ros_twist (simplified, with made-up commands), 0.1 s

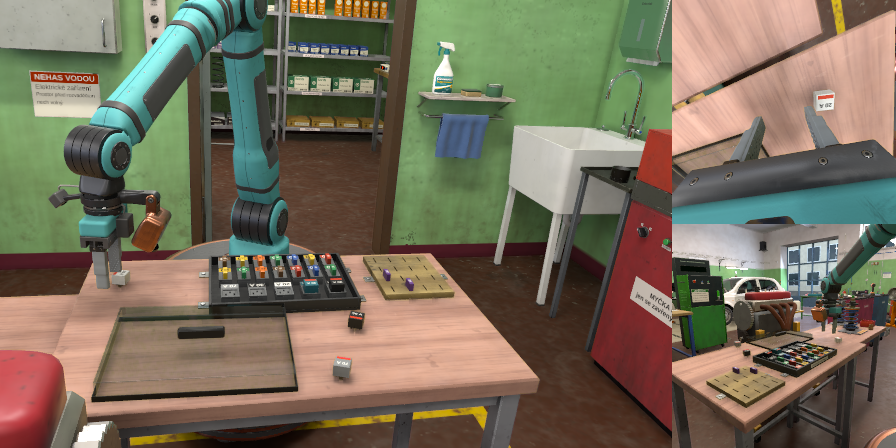R 414 -531 57, 0 0 -100, -81 59 0, 56. Camera 1367 -802 532, -72 60 -36, 62 78 7

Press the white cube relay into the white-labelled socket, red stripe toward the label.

twist: {linear: {x: -0.116, y: 0.086, z: 0.008}, angular: {x: 0.00, y: 0.00, z: -0.21}}
gripper: {position: 0.056}
